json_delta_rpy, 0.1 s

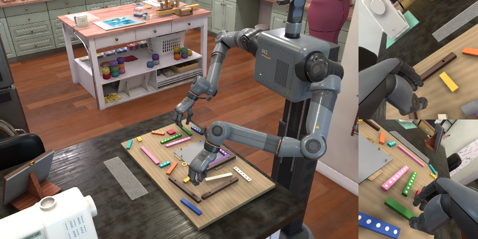R 413 -303 58, 3 0 -100, 100 4 3, 24, tips 17 27 124, 25 67 125, 6 67 124, -13 40 66. L 575 116 72, -8 -1 -100, -98 -20 8, 24, tips 17 -26 124, 25 -67 125, 6 -67 125, -13 -40 67. Base. Camera 1130 1016 997, -40 -76 -52, -88 48 -2

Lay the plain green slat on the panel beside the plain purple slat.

{"right": {"grip": 0.26}, "left": {"position": {"x": 16.1, "y": 14.8, "z": -0.6}, "rotation": {"roll": -0.2, "pitch": -1.2, "yaw": 0.4}}}
